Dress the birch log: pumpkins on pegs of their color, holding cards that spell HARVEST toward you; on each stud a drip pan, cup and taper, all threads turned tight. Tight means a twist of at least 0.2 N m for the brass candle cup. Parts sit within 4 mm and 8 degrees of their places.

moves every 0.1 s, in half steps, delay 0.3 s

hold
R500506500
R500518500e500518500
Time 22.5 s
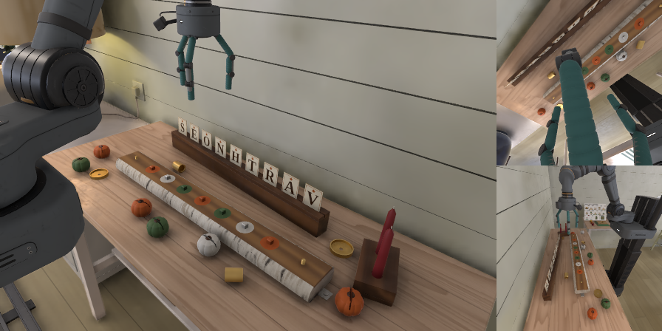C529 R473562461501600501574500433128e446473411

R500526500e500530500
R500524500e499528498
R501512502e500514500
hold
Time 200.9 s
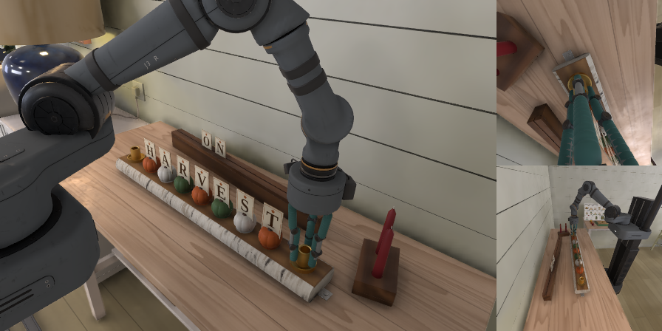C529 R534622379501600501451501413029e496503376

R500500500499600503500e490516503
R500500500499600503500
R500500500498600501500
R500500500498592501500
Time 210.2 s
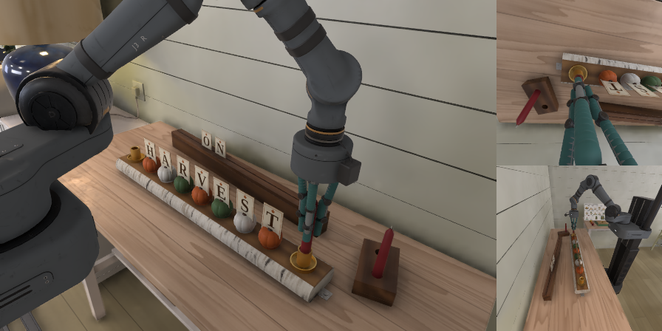C529 R534606379500600500401501485019e489493376

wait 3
R500468500500500500511
R500434500
R500412500
R503400501
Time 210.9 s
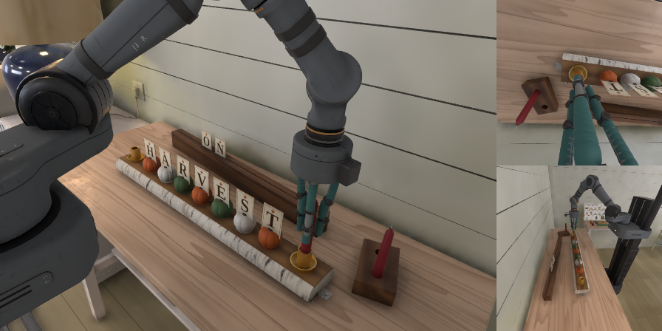C529 R534606379500600500401500484027e489493376

R515396499499496503500
R532406496499492503500
R564438493501490502500
R593472491501488502500
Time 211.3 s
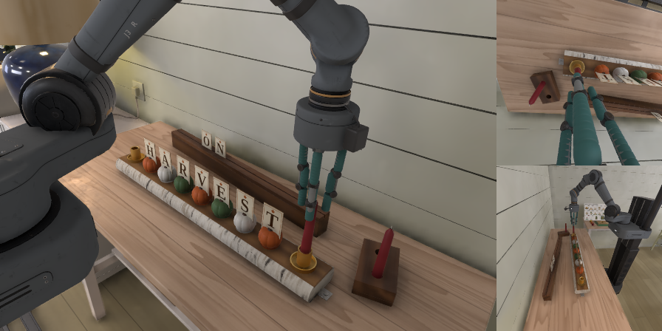C529 R534588379501600500401501484038e482484375

R605506488501490502500
R605532488500492500500
R595552490501490497500
R582564492501490497500
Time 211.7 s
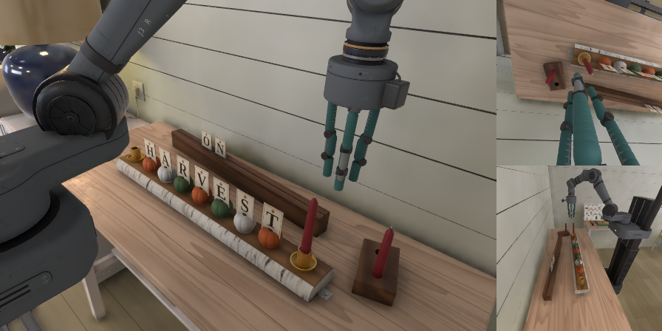C529 R547573377500600500403500477038e490485372

R556568495502492499500
R530566497501494497500
R512540501
R501512502
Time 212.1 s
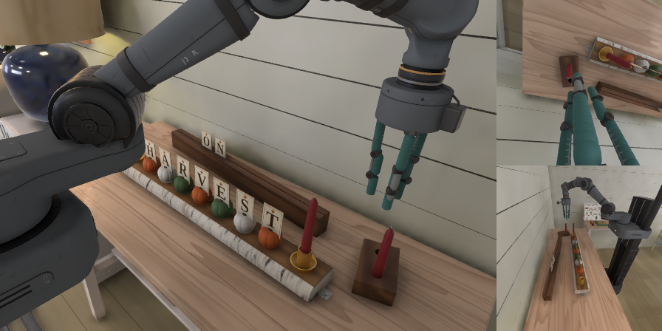C529 R567582375499600499405499470038e510499369

hold
R502502499502500499500
hold
R500500500
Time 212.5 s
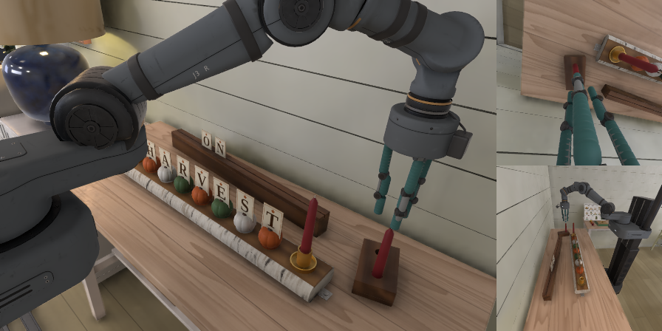C529 R571591375500600499405500468038e514505368

R499504498
R500526496
R503554494
R503580494
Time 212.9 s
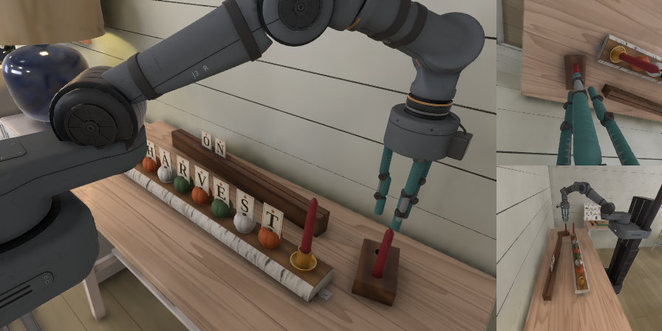C529 R571591375500600500405500468038e514505368

R501590497
R500580500
R501562502500500500473
R500544500
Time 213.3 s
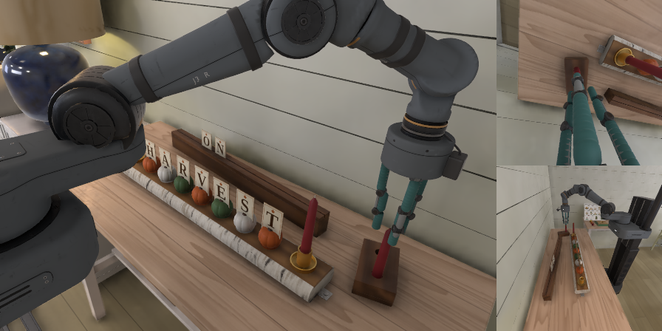C529 R572602374500600500405500468038e516510368

R499528498
R500512500
R500502500
hold
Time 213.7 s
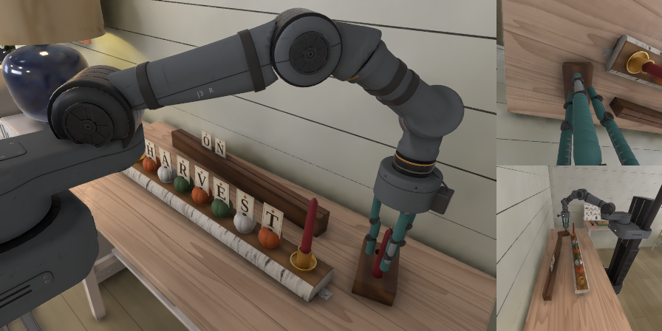C529 R572617374499600500405499468034e518518369

hold
hold
hold
R500470500
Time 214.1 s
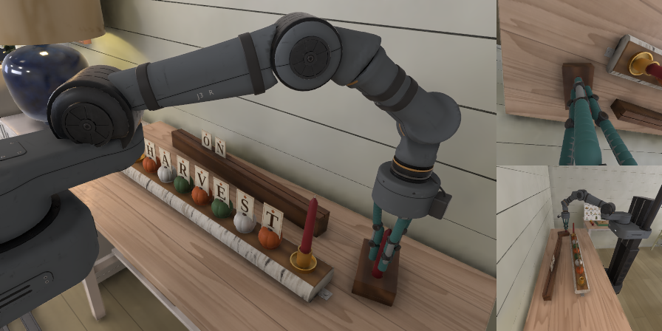C529 R571619374500600500405500468018e519519369

R497440504500498500500
R474434519500488500500e467452515
R448444538500476500500e448446530
R427460553498470501500
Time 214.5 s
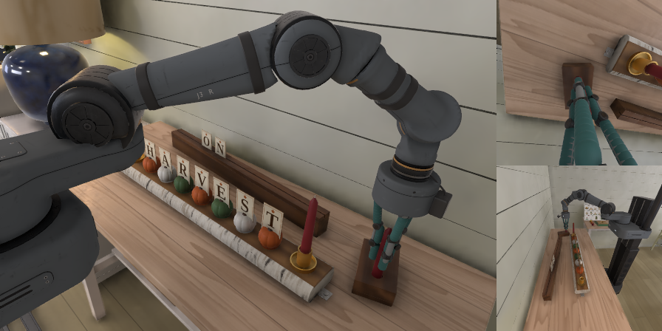C529 R572616374500600500405500468018e518518369

R415474562498470501500
R413482563498470501500
R411484562499470503500
R409484563499470503500
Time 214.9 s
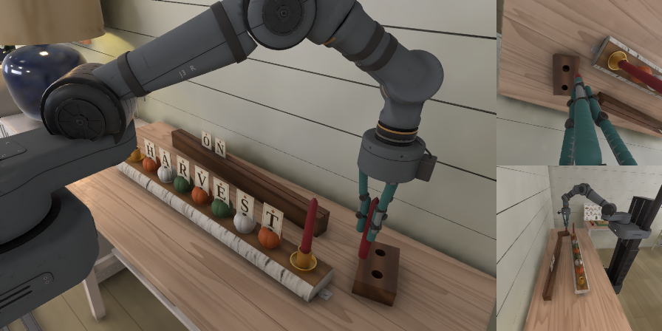C529 R564605379501600501410501456018e508506374

R412484564499470503500
R412482564499470503500
R412482564501470502500
R413484563501470502500
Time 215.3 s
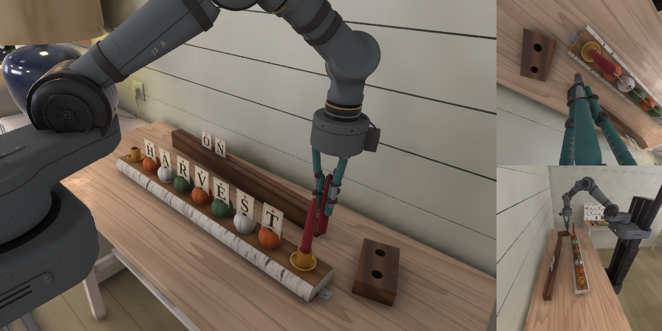C529 R542600395501600500424501435018e492496384

R413484561500472500500
R412484564498470501500
R412482564499470503500
R413482563501470502500
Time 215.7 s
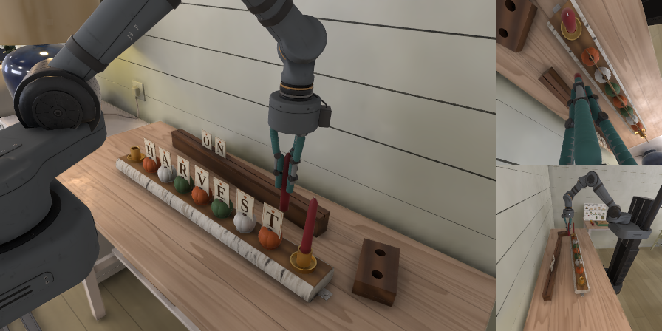C529 R523596409501600500442501419018e477488391

R413484563501472502500
R413484563500472500500
R413482563500470500500
R412482564501470502500
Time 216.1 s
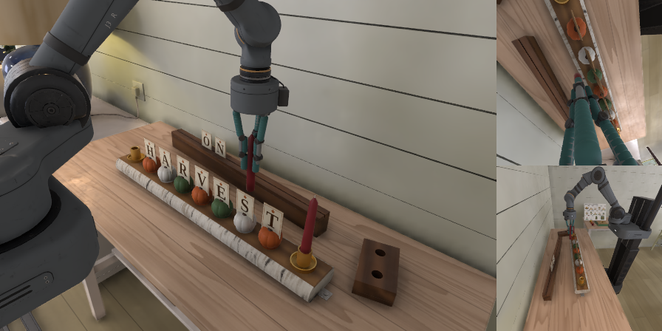C529 R503592424501600500462500408018e463484398

R413484563499470503500
R413484563501470502500
R413484563501470502500
R413482563500470500500
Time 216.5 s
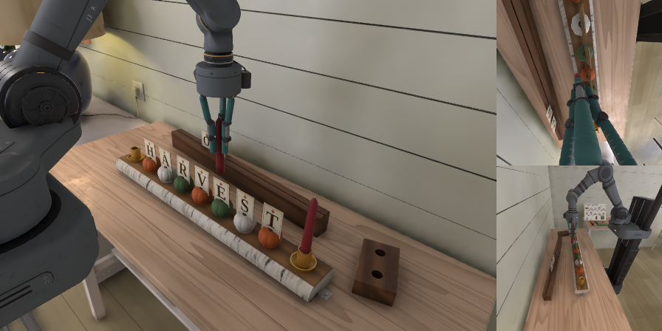C529 R484589438501600500484500401018e449481403

R413482563500470500500
R413484563501472502500e449510528
R413484563501472502500
R413484563502470499500
